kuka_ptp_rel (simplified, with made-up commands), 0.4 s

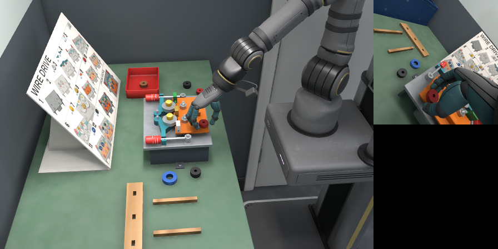R joints -41 -16 -29 140 -25 19 22, 398 73 924, -1 -1 -100, 98 18 -1, 30, tips 13 18 104, 20 61 105, 6 61 105. Torso joints 484. Base. Camera 507 832 1583, -6 -75 -66, -100 8 0

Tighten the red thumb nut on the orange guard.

PTP_REL {A1 -36.88, A2 -24.24, A3 -35.80, A4 -13.34, A5 -2.01, A6 21.56, A7 -47.48}
